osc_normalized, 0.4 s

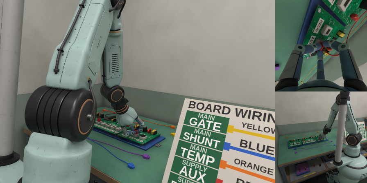R 397 142 50, 57 1 -82, 82 -1 57, 11, tips 0 -8 142, 16 5 144, -16 6 145. Base. Camera -265 -402 401, 77 61 -19, 63 -78 1

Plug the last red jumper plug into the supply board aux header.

[-0.002, 0.001, 0.195, 0.000, 0.000, 0.000, 0.90, 0.000, -0.010, -0.004, 0.000, 0.000, 0.000, 0.000, 0.000, 0.000, 0.000, 0.000, 0.000]
